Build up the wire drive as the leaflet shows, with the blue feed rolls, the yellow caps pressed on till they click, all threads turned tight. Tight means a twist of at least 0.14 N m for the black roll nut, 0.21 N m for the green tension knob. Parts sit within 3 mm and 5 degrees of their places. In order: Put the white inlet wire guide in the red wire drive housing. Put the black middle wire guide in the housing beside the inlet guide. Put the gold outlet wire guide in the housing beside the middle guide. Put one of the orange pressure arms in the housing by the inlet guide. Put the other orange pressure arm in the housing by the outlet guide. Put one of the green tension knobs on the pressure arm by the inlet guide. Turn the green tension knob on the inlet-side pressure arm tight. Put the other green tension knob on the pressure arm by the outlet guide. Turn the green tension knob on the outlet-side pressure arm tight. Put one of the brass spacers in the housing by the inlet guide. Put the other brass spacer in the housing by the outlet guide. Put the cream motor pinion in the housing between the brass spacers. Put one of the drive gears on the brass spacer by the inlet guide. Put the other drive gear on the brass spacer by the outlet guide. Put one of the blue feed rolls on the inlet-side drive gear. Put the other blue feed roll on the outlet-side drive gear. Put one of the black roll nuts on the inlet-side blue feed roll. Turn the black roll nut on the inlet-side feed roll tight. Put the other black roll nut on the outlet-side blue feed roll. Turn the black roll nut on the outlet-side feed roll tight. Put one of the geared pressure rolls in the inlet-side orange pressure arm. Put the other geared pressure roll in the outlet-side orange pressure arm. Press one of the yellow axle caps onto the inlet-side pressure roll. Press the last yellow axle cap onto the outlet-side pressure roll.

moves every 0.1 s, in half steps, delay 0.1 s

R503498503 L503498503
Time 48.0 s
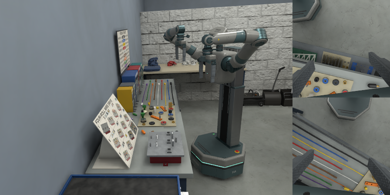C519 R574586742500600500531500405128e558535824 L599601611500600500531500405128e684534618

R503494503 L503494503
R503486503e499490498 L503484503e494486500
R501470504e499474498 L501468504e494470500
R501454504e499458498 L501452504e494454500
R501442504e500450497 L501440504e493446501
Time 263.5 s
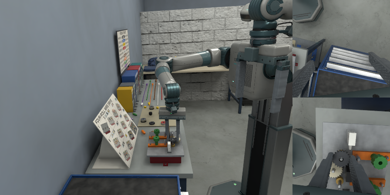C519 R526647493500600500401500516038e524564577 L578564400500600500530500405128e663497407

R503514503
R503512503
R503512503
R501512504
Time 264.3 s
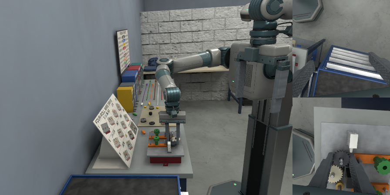C519 R526652493500600500401500516038e524567577 L578564400500600500530500405128e663497407

hold
R503500503500500500510
R503500503500500500507
hold
R500498503
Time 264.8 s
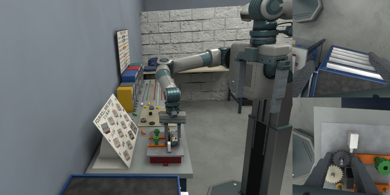C519 R526652493500600500401500516045e525568577 L578564400500600500530500405128e663497407

R500498503
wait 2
R501476502
R501448504
R499410511
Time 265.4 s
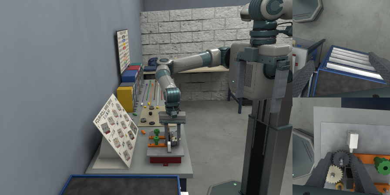C519 R525651493500600500401500516045e524566577 L578564400500600500530500405128e663497407

R496392527e491432526 Le492498499
R485416568500498500500
R474456611500496500500
R466496645
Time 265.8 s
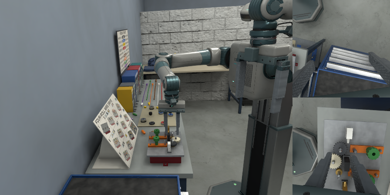C519 R524636499499600500401499516045e522556587 L578564400500600500530500405128e663496407

R463516657500496497500
R462524659500496497500
R463526657502496499508
R463526657500496500500e510508641
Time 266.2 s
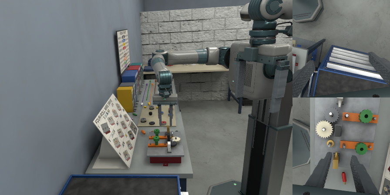C519 R517638525500600499401500513045e520558613 L578564401500600500530500405128e663496407

R463526657500496500500
R462526659500494500500
R463526660
R463528660503496500500
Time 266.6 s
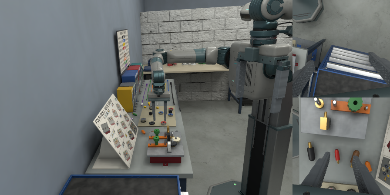C519 R511643552500600499401500510053e524560638 L578564400500600500530500405128e663496407

R463528657503496500500
R466532648e547510607
R468538635e546508594
R473540613500498500500
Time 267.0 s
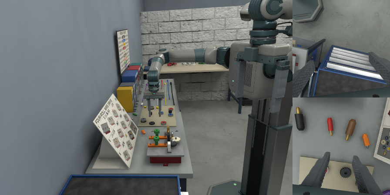C519 R504648578500600500400500508053e532562658 L578564400500600500530500405128e663496407

R479540592
R485532565
R491524545
R497512524
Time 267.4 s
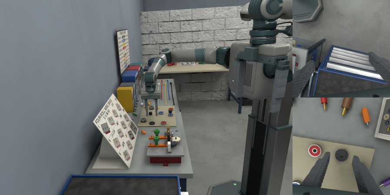C519 R500655593500600500400500507053e537564667 L578564401500600500530500405128e663496407

hold
hold
hold
hold
hold
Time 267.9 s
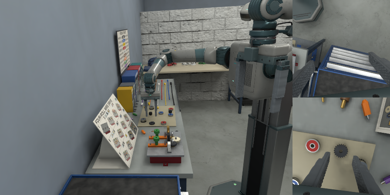C519 R500656595500600500400500507053e538564667 L578564400500600500530500405128e663496407

R502498499
hold
R502498499
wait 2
R503520500
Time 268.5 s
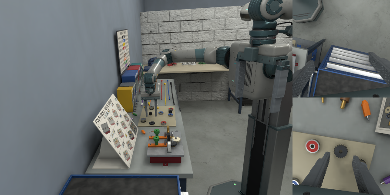C519 R500656594500600500400500507053e538564667 L578564400500600500530500405128e663496407

R504542499
R506562500
R504566502
R503558500
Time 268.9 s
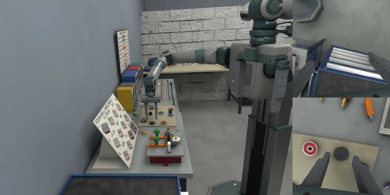C519 R500664594500600500400500507053e537568666 L578564400500600500530500405128e663496407

R501544502
R503524500
hold
hold
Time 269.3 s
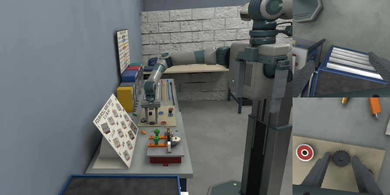C519 R500670594500600500400500507053e537571665 L578564400500600500530500405128e663496407

hold
R500498500500500500460
R500498500500500500460
R501498502500500500460
R501498502500500500490
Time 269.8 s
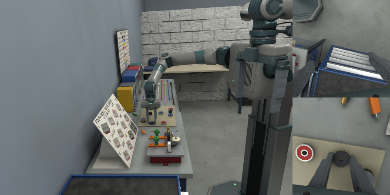C519 R500670594500600500400500507038e537571665 L578564400500600500530500405128e663496407

R501498502500500500490
R501498502500500500490
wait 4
R503478500
R503454500
R502420499e501462507
R505394493e500450506
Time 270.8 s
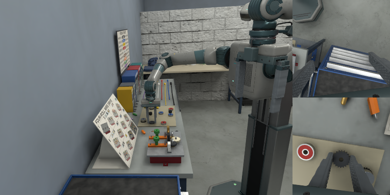C519 R500666594500600500400500507038e537569666 L578564400500600500530500405128e663496407

R514384470e492448494
R525392440e477452467
R533418403e461464439
R541444378e450476411
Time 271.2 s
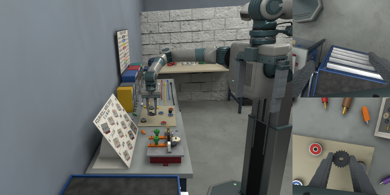C519 R502648588500600500400500507038e535560662 L578564401500600500530500405128e663496407

R546464363e447486395
R548472359e448492384
R549474361e454490379 Le496496501
R549474361
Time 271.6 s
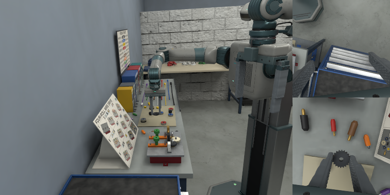C519 R510642565500600501400500507038e526558644 L578564400500600500530500405128e663496407

R549474361
R549472361
R549472361
R548474362e487488364
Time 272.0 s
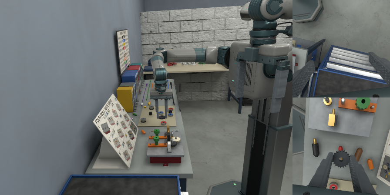C519 R518637541500600501400500507038e521556621 L578564400500600500530500405128e663496407

R546480372
R542488386
R531508413
R523528441
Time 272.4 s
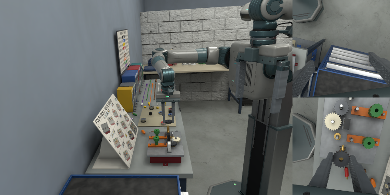C519 R525635519500600501400500507038e520555601 L578564400500600500530500405128e663496407

R514536470
R505532488
R503520497
hold
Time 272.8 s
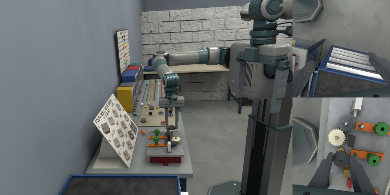C519 R527640513500600500400500507038e520559596 L578564400500600500530500405128e663496407

hold
hold
hold
hold
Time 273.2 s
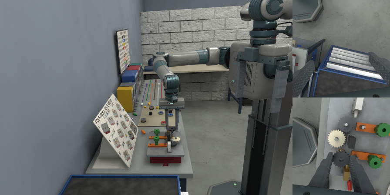C519 R527641512500600500400500507038e520559596 L578564400500600500530500405128e663496407

hold
R501498504
R502498506
hold
R501498504
hold
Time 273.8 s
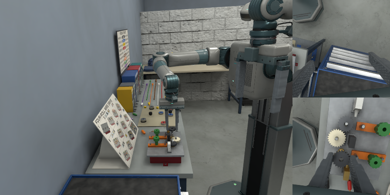C519 R527641513500600500400500507038e520559597 L578564400500600500530500405128e663496407

hold
R503500503
R503504503
R503508503
R500512503
R501512502
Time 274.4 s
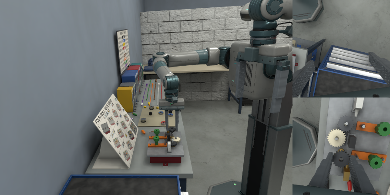C519 R527643513500600500400500507038e520560597 L578564400500600500530500405128e663496407

R501514502
R503512503
R503512503
R503512503
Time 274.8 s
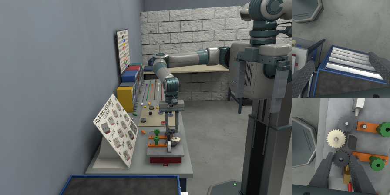C519 R527645513500600500400500507038e520562596 L578564400500600500530500405128e663496407

R501512502
R500512503
R500512503
R501512504
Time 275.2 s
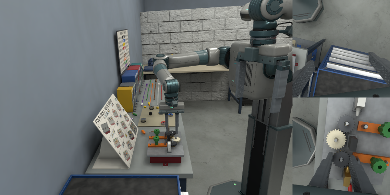C519 R527648513500600500400500507038e520563596 L578564400500600500530500405128e663496407

R503512503
R503512503
R503514503
R500512503
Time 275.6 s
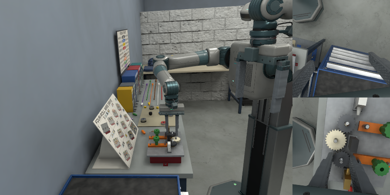C519 R527650513500600500400500507038e520565596 L578564400500600500530500405128e663496407

R500512503
hold
R503504503
hold
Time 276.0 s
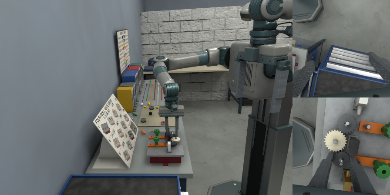C519 R527652513500600500400500507038e521566596 L578564400500600500530500405128e663496407

hold
R503500503500500500510
R503500503500500500506
hold
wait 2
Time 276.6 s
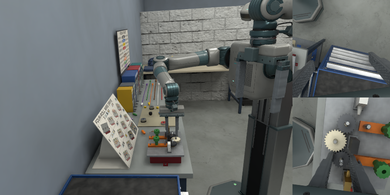C519 R527652513500600500400500507042e521566596 L578564400500600500530500405128e663496407

hold
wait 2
R500476503
R500452503
R501416507
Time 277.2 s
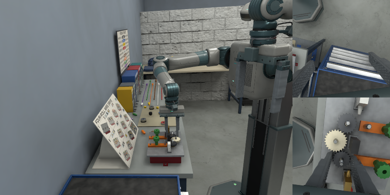C519 R527651513500600500400500507044e520564596 L578564400500600500530500405128e663496407

R504396523e497436521
R508414562e495442559 Le493504498
R511450609
R513492641
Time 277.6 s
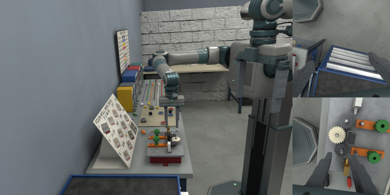C519 R527636518500600500400500507044e520555605 L578564400500600500530500405128e663496407

R513508654
R514520659
R516524657502500499507
R516524657e537508648
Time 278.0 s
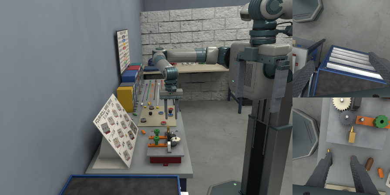C519 R529637544500600499400500507047e522557631 L578564401500600500530500405128e663496407

R515522656
R516524657
R516524657
R516524657
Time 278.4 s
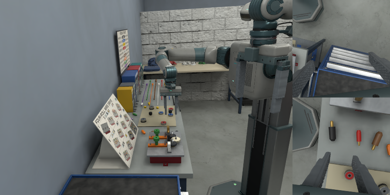C519 R532641570500600499400500507051e532558657 L578564400500600500530500405128e663496407

R516524657e591510641
R515524656e603508636
R515526653e611508627
R514530643e610514611
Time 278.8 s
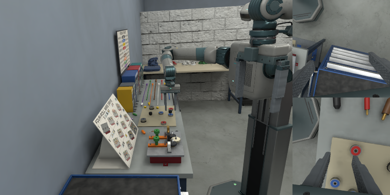C519 R534646597500600499400500507051e549560682 L578564401500600500530500405128e663496407

R514536630e605510595
R511538609
R509538587
R507532560
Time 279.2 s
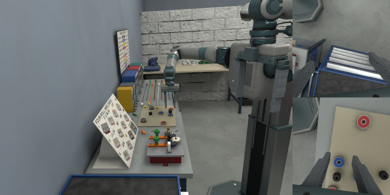C519 R536652618500600500400500507051e566562696 L578563401500600500530500405128e663496407

R505522540
R504510520
R503504510
hold
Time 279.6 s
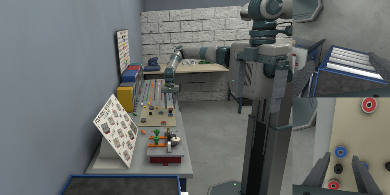C519 R536656625500600500400500507051e570563699 L578564401500600500530500405128e663496407

hold
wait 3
R502498496
hold
hold
